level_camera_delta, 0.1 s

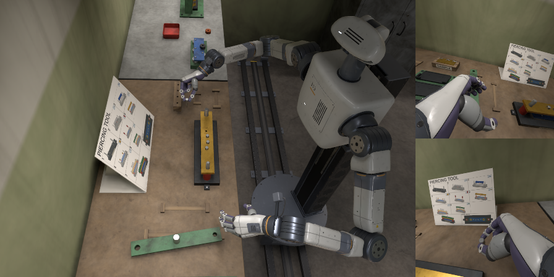R -49 1070 1059, -9 68 -72, -99 0 12, 3, tips 15 34 124, 16 57 125, 7 45 62, -10 42 56, -22 41 51. L 136 1021 486, -28 65 71, 93 0 36, 70, tips 15 -4 124, 21 -90 125, 4 -90 126, -13 -89 122, -28 -92 108. Base. Camera 1219, 3 79 61, 100 -4 0

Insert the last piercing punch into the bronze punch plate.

R522489465498480501498t502511497i501490497m500500500r500500500l501499501 L500500500500500500499t500500500r500500500l500501501 B500500500
